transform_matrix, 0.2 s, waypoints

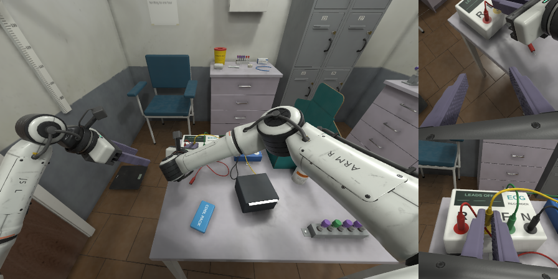R 661 -91 93, 81 -37 -46, -42 -91 0, 11. L 576 120 163, 34 -48 -81, -82 -57 0, 70. Base. Camera 152 -22 558, 74 -20 -65, -26 -96 0
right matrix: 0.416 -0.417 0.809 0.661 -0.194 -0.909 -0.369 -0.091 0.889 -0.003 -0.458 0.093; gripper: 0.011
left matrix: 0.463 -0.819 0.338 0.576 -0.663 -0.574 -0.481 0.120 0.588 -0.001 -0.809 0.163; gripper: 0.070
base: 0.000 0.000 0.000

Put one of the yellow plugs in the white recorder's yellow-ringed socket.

right matrix: 0.415 -0.416 0.809 0.661 -0.193 -0.909 -0.369 -0.091 0.889 -0.003 -0.458 0.088; gripper: 0.000
